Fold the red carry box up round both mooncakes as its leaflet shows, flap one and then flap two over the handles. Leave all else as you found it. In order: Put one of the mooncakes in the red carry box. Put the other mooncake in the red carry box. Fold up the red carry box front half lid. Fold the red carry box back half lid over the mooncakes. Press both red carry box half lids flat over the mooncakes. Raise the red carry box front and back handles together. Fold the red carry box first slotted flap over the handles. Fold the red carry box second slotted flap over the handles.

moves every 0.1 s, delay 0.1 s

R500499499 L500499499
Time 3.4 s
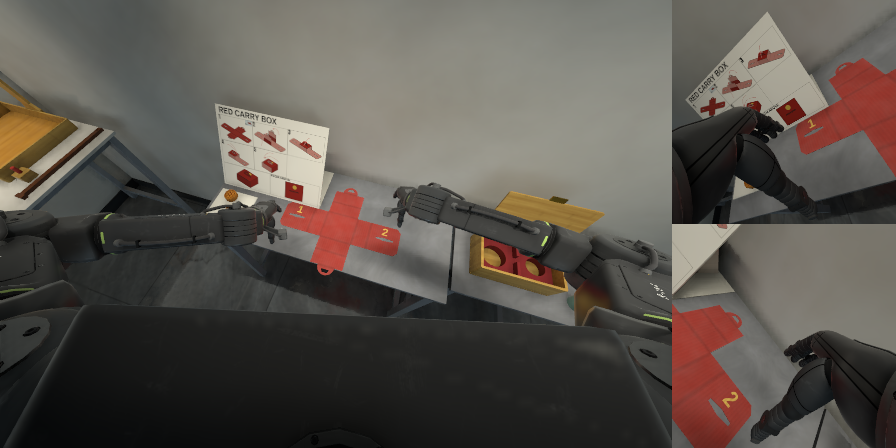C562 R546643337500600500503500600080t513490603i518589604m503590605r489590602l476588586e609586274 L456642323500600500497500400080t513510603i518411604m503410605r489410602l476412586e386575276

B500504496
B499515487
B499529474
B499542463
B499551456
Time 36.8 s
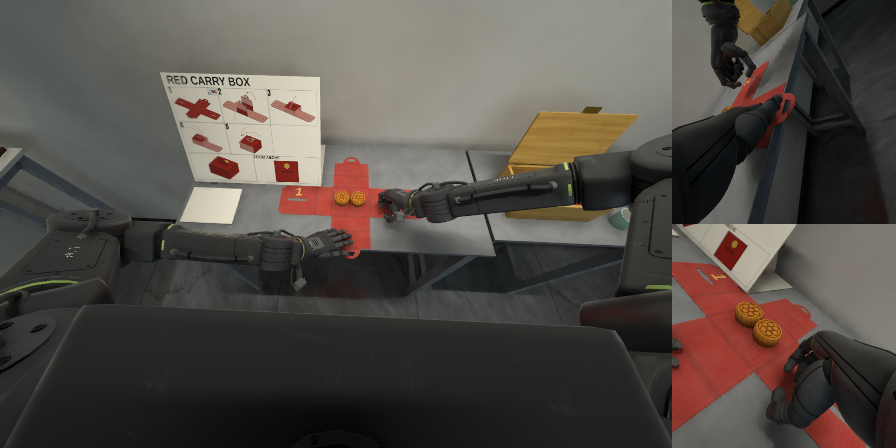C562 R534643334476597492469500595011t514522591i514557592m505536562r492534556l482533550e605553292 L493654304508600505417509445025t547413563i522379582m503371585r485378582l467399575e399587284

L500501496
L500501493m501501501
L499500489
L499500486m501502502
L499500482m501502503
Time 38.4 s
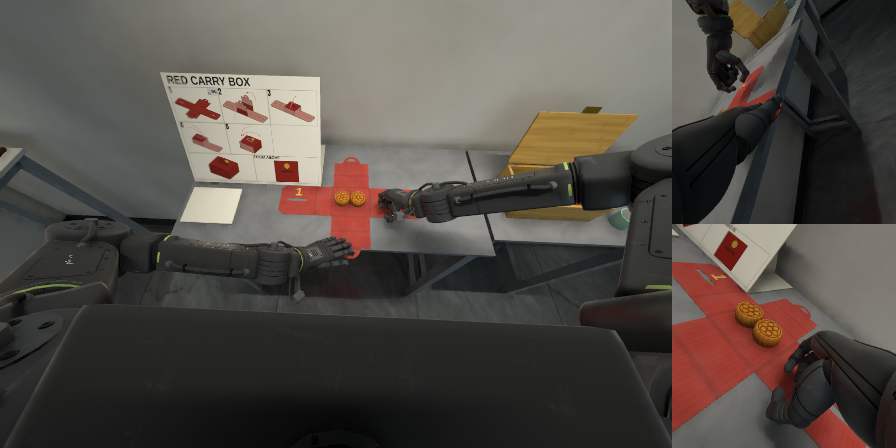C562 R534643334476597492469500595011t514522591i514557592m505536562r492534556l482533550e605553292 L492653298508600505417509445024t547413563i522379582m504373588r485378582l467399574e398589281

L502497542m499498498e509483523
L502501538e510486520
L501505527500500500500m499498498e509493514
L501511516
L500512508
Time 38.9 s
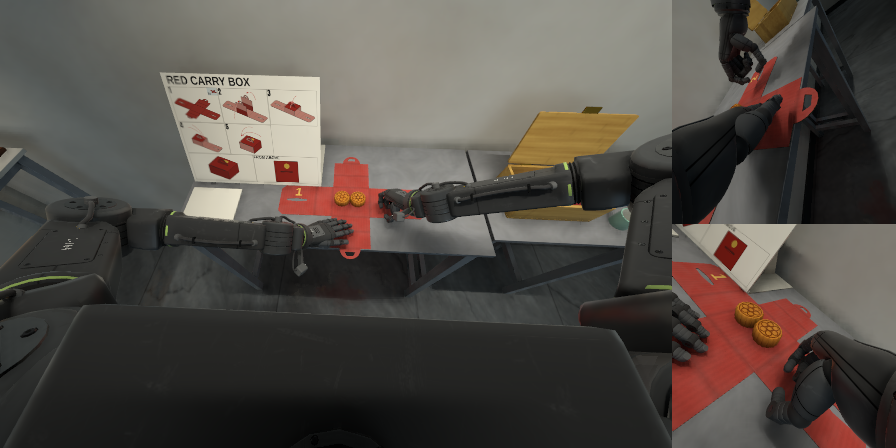C562 R534643334475597492469500595011t514522591i514557592m505536562r492534556l482533550e605553292 L493653312508600504417509445025t547413563i522379582m503371586r485378582l467399574e400583288

L500510503
L499506499m500502502
L499504495i500503503
L499503490i500503503
L499503484i501502502m500504505
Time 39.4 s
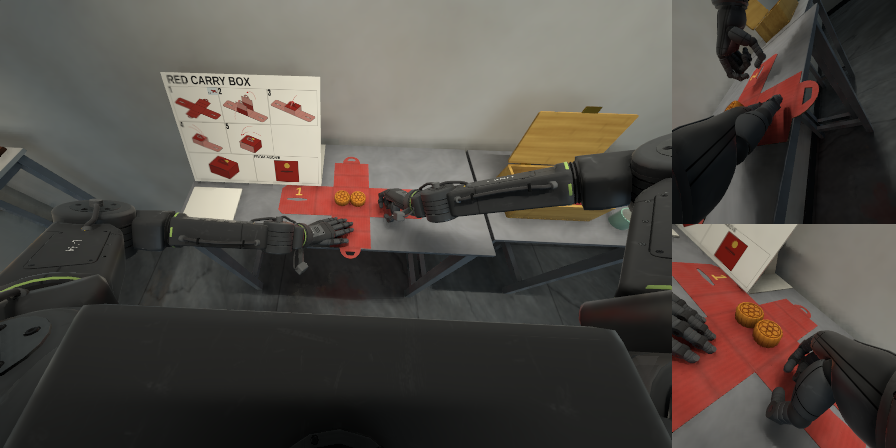C562 R534643334476597492469500595011t514522591i514557592m505536562r492534556l482533550e605553292 L493655313509599506417511446027t547413563i522379581m504368582r485377581l467399574e401585288

L499503478i501500500l500498498
L498502473i502501501r501502502
L498502475m502505506r501502503l500498498
L499502483m502506507r502503503l500499498
Li501502502m502507507r502503503l499499498
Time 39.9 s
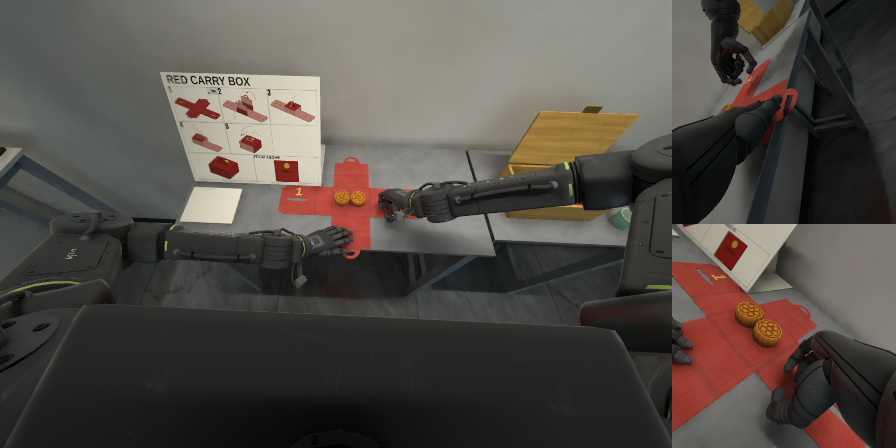C562 R534643334475597492469500595011t514522591i514557592m505536562r492534556l482533550e605553292 L493656305509599506417511445027t547413563i523378580m502368582r484377580l467397572e399588284

Lm503507508
Li500502502r501503503
Lm503506507r501503504l500499498
L499501496i500502502m503507508
R500500504 L497491495i500502503m504508509
R500501509 L495482493i500503503
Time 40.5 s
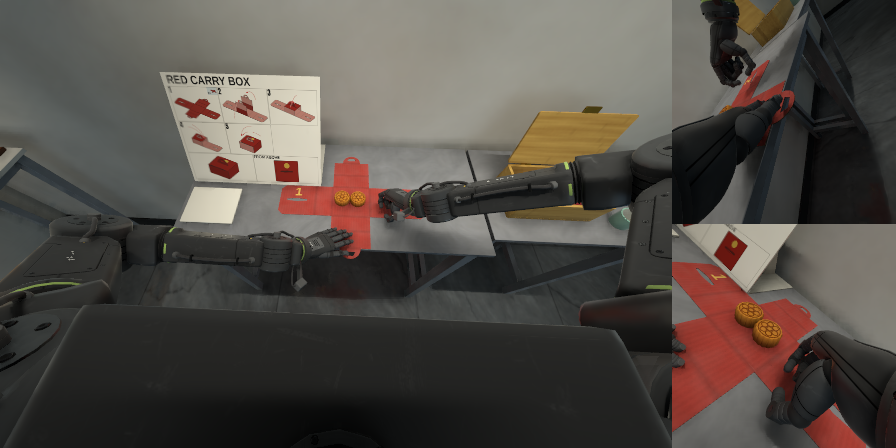C562 R534643334475597492469500595011t514522591i514557592m505536562r492534556l482533550e605553292 L493655304509599506417511445026t547413563i523380581m503369583r485378582l467398573e399588283

R500501513e495504504 L489483486501496500500i500501501m503508508
R500502513e495504504 L484490478503491497500i500499499m500503503r500499499
R500502512e496506503 L479498471505486495500i500498498m498496496r499498498
R500502510e496505503 L478502467506482493500m498494494r499498498
R500503508e497506502 L482505468507480492500
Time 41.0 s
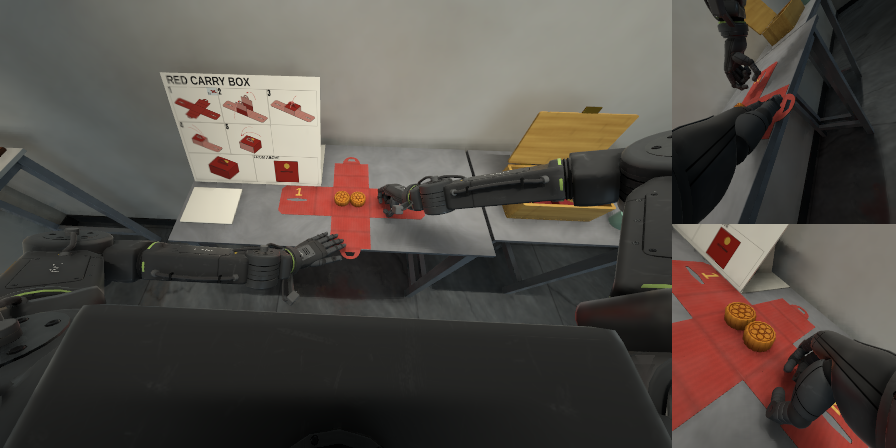C562 R534644339475597492469500595011t514522591i514557592m505536562r492534556l482533550e603554293 L487651297511599510424515437023t547413563i523380582m505374589r485379583l467398573e393588276

R501504508e497506502 L487508470507479492500m499498498
R501505507e497506502 L492515473508478493500r500500499
R501505506e497505502 L497521476508478494500r500499499
R500505505e497504502 L503527480507480496500r500500499
R500505504e497504502 L510529485506482497500
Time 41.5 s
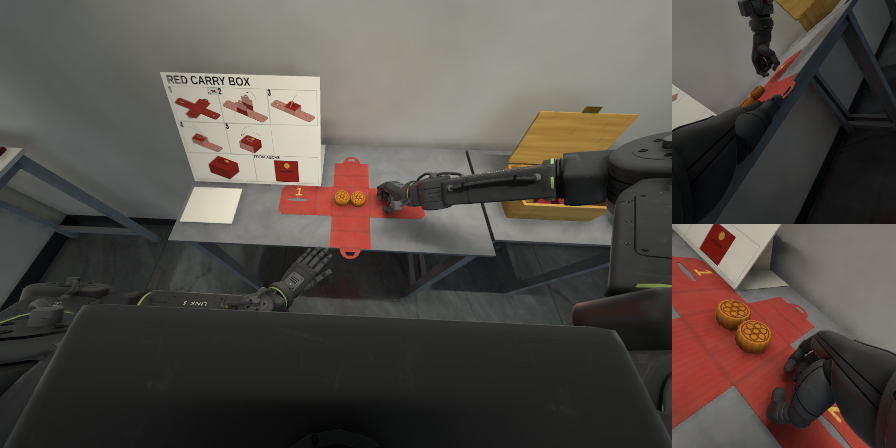C562 R534646343475597492469500595011t514522591i514557592m505536562r492534556l482533550e602556294 L484656286516596524448529420025t547413563i523380581m504371586r485378581l467398573e391597258

R500505502 L520526491504485498500
R500506501 L529520496503489499500
R501507500 L535511499501493499500e537528500
R500508499 L536505501
R500509499 L537501502500498500500
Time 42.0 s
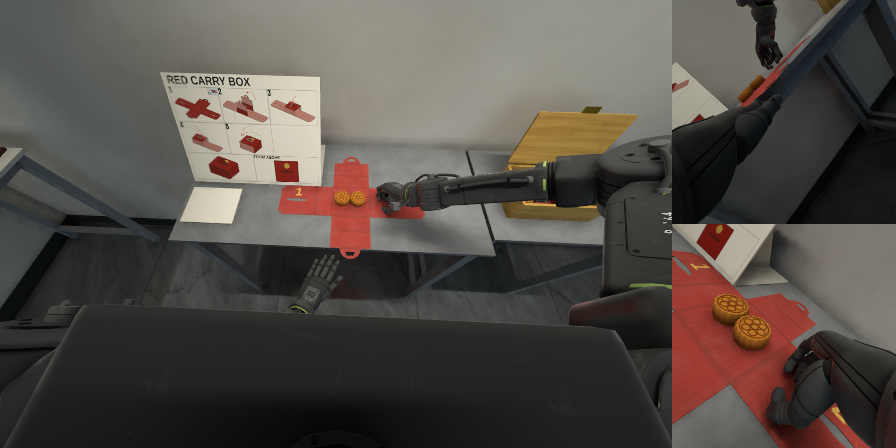C562 R534649344476597492469500595011t514522591i514557592m505536562r492534556l482533550e601558295 L493665284513594531464534413025t547413563i523380582m504371586r485379581l467398573e404611251

R500509499 L534500503e531519493
R500506499 L525499502e522514491
R500504499
hold
hold
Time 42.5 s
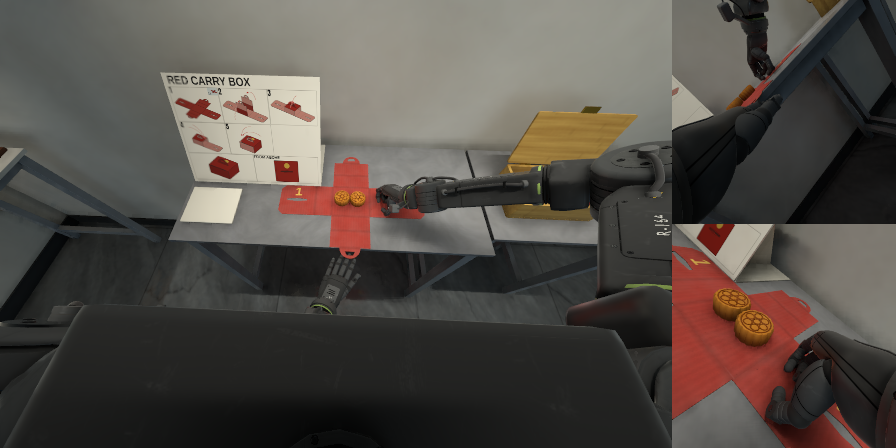C562 R534651344475597492469500595011t514523590i514557591m505536562r492534556l482533550e601560295 L504666286513594531465534413025t547413563i523380582m504371586r485379581l467398573e415618251

Rt500499501
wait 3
Ri500501501
R500503499
Rt500499502
L500500500
Rt499499502i499501502
hold
L500499500
L499493500
Rt499499502 L499482500500501500500
L498475501500503500500e492497494
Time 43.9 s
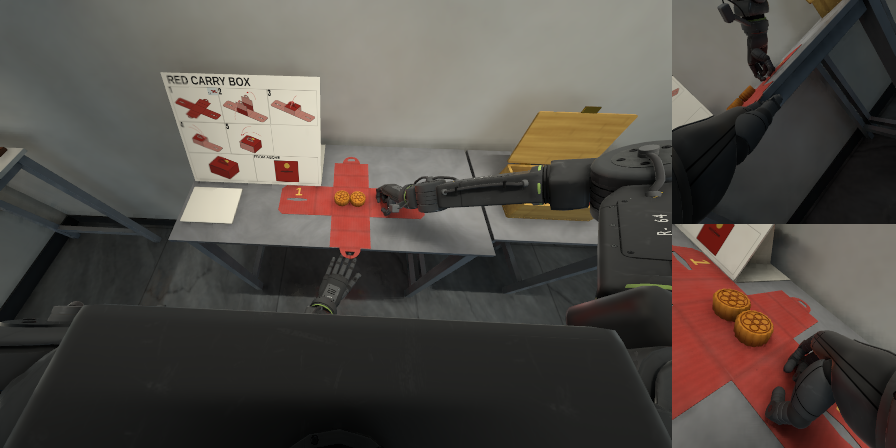C562 R534650344475597492469500595011t514522590i514556592m505536562r492534556l482533550e601560295 L504664286513594531465534413025t547413563i523380582m504371586r485379581l467398573e415618251

L497474501500504500500e490496493
Ri499502501 L495478506500507500500
Rt499498502 L493482512500510500500
L489487521501515500500
L487490529501519500500r500499500
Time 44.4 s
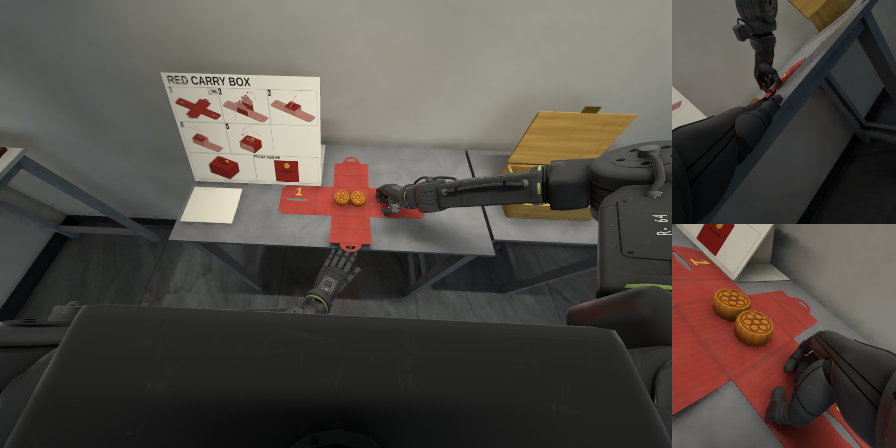C562 R534650344475597492469500595011t514522590i514556592m505536562r492534556l482533550e601560296 L502655289516594530457534416025t547413563i523380582m504371586r485379582l467398573e410615251

L488493528500518500500
Ri499502501 L491496519
Lr500502501
Lr500503502
Ri499503501 Lr500501500
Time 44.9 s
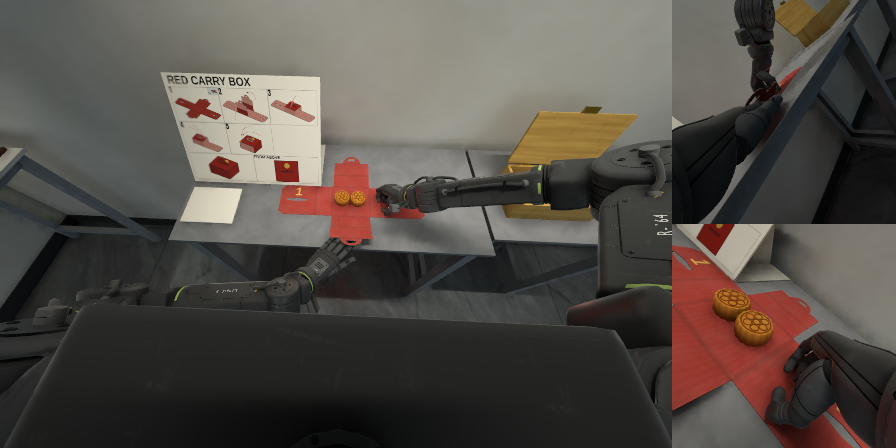C562 R534650344475597492469500595011t514522590i514556592m505536562r492534556l482533550e601560295 L499653296521594527442534426025t547413563i523380581m504371586r486381584l467398573e402607260

Lr499499498
L501499501500501500500r499498498
L502494509499506501500
Rt499497502 L503489517498511502500
L502482521498510502500
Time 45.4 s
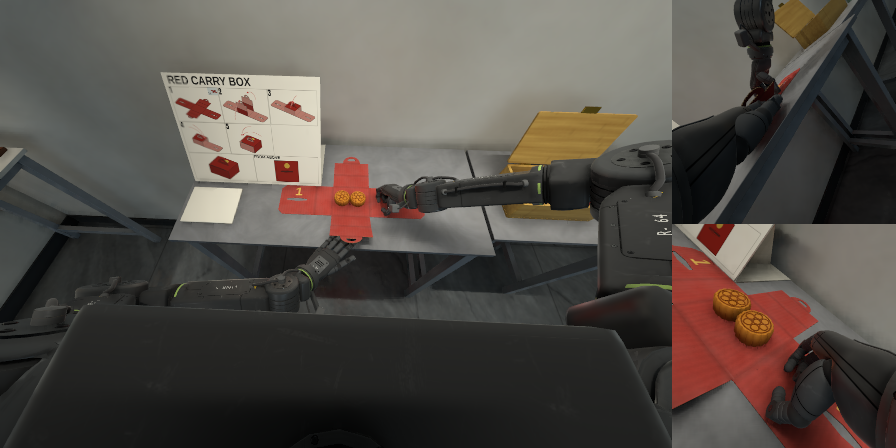C562 R534650344476597492469500595011t514523590i514557591m505536562r492534556l482533550e601560295 L499652298521594525440533428025t547413563i523380581m504371586r485380583l467397572e402606261

L502478521498506501500r500499499
L501476520l500499499e498485523
L501477522r500498499e499486522
L501479524l500499498e500486521
L501483527l500499498
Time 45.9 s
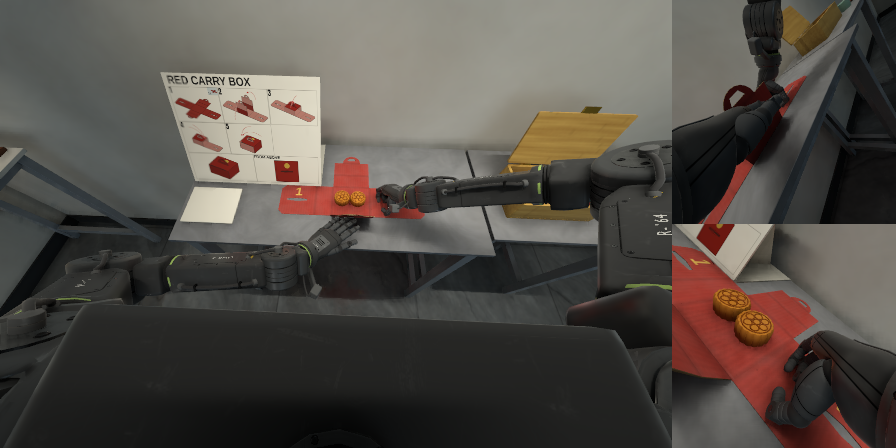C562 R534650344476597492469500595012t514522590i514557591m505536562r492534556l482533550e601560295 L500644307521595522434531431025t547413563i523380581m504371586r485378582l467397572e400600271

L501488529r500499498
L501493530
Rt500497503 L501497531l499499498
L501499530r499500499
Ri500502502 L501499522r499500500
